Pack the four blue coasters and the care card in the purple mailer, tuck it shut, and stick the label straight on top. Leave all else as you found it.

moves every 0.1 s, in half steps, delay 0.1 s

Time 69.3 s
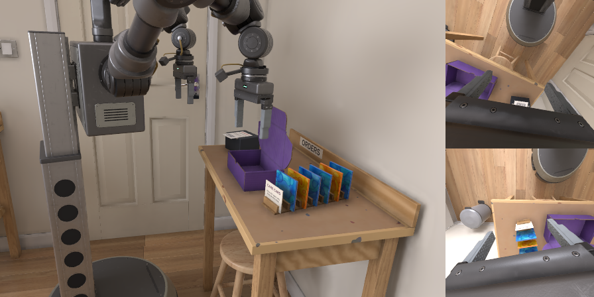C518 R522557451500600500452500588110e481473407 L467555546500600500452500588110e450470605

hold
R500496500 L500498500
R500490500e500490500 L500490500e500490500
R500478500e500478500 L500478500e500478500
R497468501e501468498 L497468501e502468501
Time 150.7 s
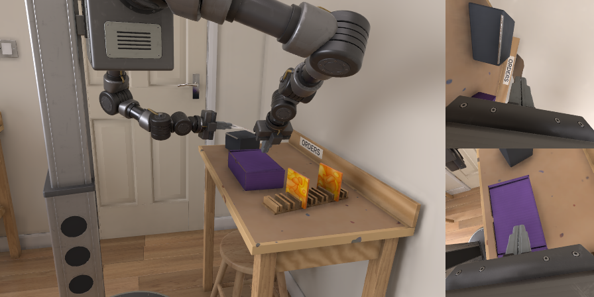C518 R542588509486582555597500525000e561501416 L513584569588513545512401505000e398561564

R516496495 L529502393497514505500e530520452
L529502395496514507500
L529502393496514507500
L529502395496514507500
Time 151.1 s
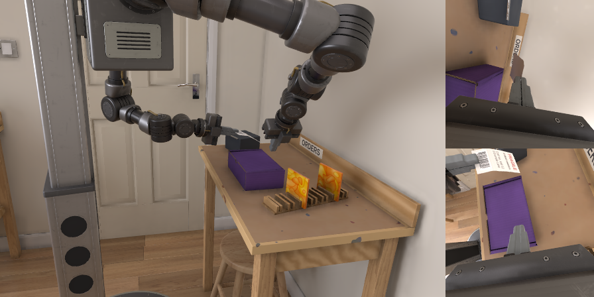C518 R546586507486582555597500525000e561499414 L519584546591519536518402506000e403565553

L526500400498512508500
L523502415498512508500
L518502437
L510500460499506502500
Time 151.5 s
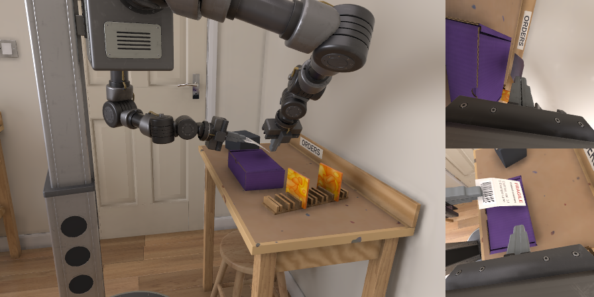C518 R546586507486582556597500525000e561499414 L524584525593524527524403506000e409568541

L504500480499504502500
hold
hold
hold
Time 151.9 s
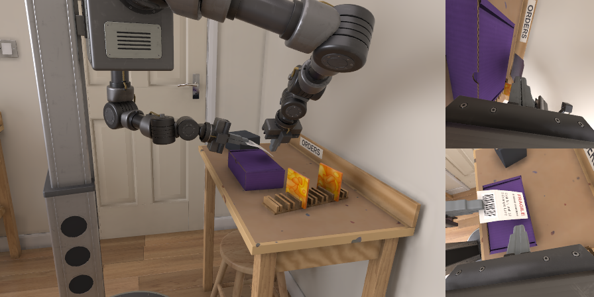C518 R546586508486582555597500525000e561499414 L526585519593526525525403506000e411568537

R497504510 L499510502
R493508521 L499520502498500499500
R490512536 L496528503e502500508
R489516546 L495532502
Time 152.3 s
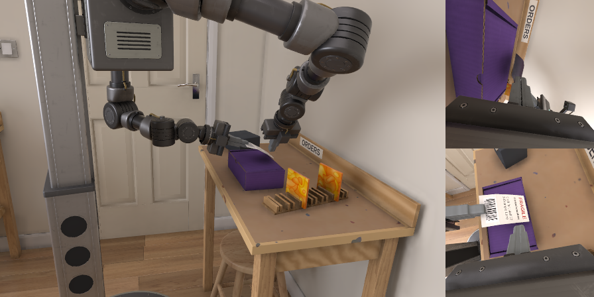C518 R546588510486582556597500525000e561500416 L526587519594526524525403507000e410568538

R489518551 L491532500
R488520548 L490532497
R491522538500500500500 L490526497
R492526528 L493522496
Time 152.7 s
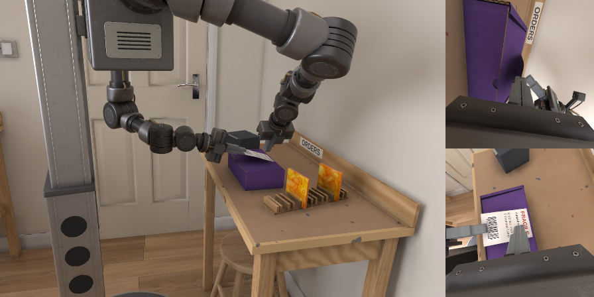C518 R543592521486582555597500525000e559504427 L524594519594525524525403507000e410568538

R496530516
R499528506 L498504499
R500526500
R501520498
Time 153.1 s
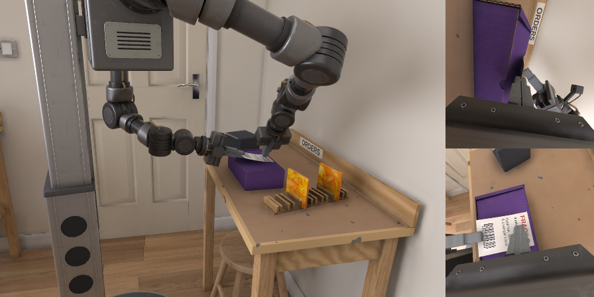C518 R542598524486582555597500525000e556508431 L523596519594525524525403507000e409568538

R500512500
hold
hold
R500506500 L500500500500500500510
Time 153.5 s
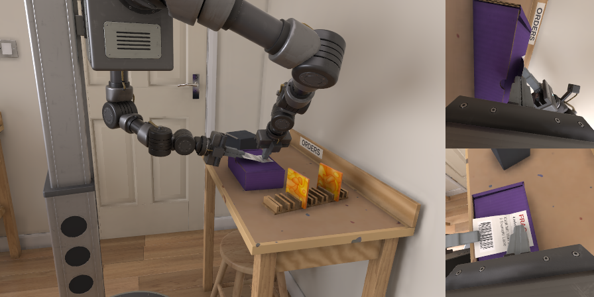C518 R542600524486582555597500525000e555510432 L523596519594525524525403506000e409568538

hold
hold
hold
L490496497
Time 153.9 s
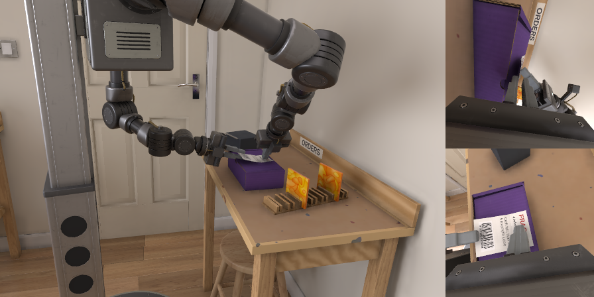C518 R542600524486582556597500525000e555510432 L523596519594525524525403506010e410568538

L478494495
L459490492
R502504501500500500515 L449480498500500500519
R500494500 L446466517
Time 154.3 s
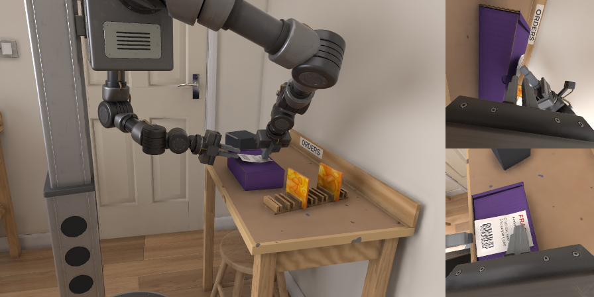C518 R542600524486582556597500525000e555510432 L517595518594526524525403507017e406568538

R498482499500500500528 L448454538500500500520
R481474497 L453452545
R460474490e507486490 L459456544498500499507
R445484484e504492493 L471466532
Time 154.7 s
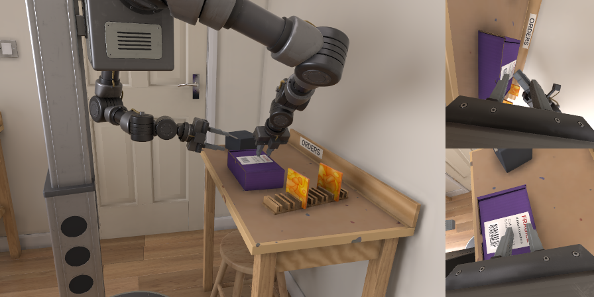C518 R539596523485582556597500525028e556508430 L506585525593526524525404507050e394565545

R445500484e498506495 L482478520501500498500
R458518489e493520496 L493490510
R476528494
R490528497 L502500501
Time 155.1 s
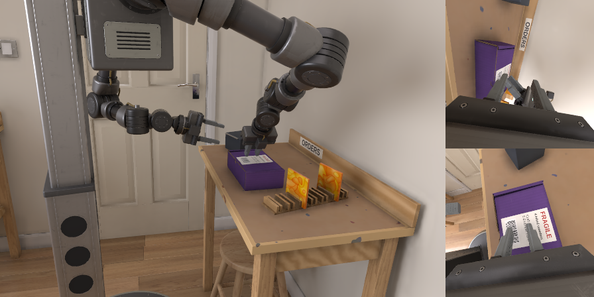C518 R530597521486582556597500525028e556509429 L503581529594526524525403507050e390562550

R496524498
R500512500499500497500
R498508499500500496500
R498508499501500494500
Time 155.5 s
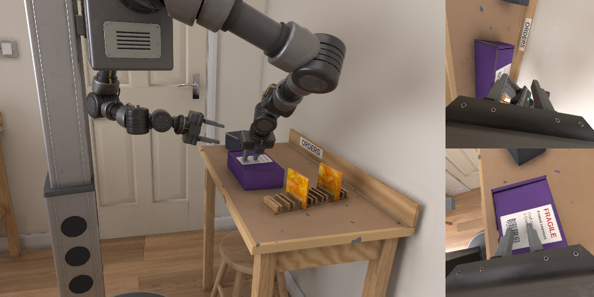C518 R529600520487582556597498525028e555512429 L503581529594525524524403507050e390562550

R498508499501500494500
R500510500501500494500
R500508500
R500496500497500501500
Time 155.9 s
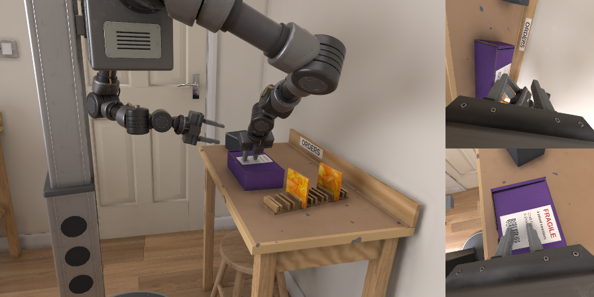C518 R529600520491581558597493525028e555513429 L503581529594525524524403507050e390562550

R501480498497500505505
R502452492498500508500
R506434476497500510517
R511424454
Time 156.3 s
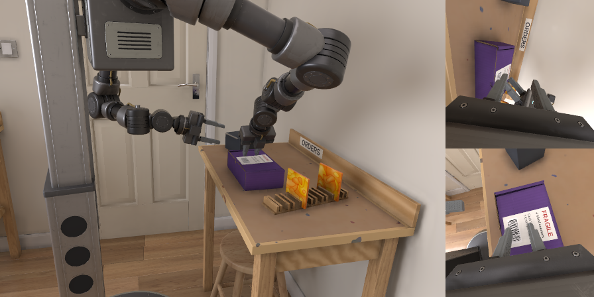C518 R529593519487582556597498525039e556509428 L503581529594525524525403507050e390563550

R516426436499500502511
R516430432
R516438436500498500504
R511454454
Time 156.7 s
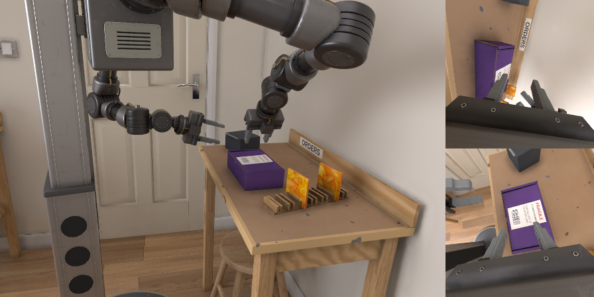C518 R532578506486582556597500525061e562498415 L503581529594525524525403507050e390562550

R508470472
R504486488 L499500502
R502496496
hold
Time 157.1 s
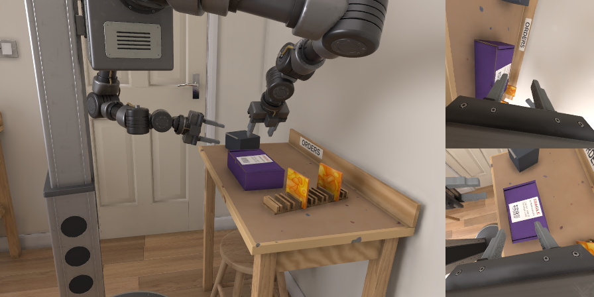C518 R534572500486582555597500526060e563492407 L503581529594525524524403507050e390562550

R500500500
hold
hold
hold
hold
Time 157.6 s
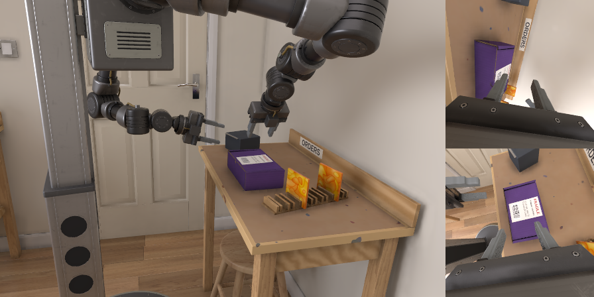C518 R534572500486582555597500526060e563492407 L503581529594525524525403507050e390562550

hold
hold
hold
hold
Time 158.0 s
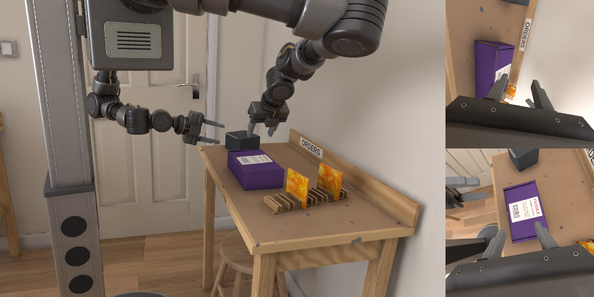C518 R534572500486582555597500526060e563492407 L503581529594525524525403507050e390562550

hold
hold
hold
hold
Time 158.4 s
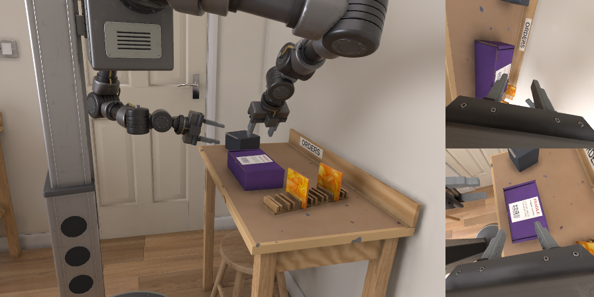C518 R534572500486582555597500526060e563492407 L503581529594525524525403507050e390562550

done
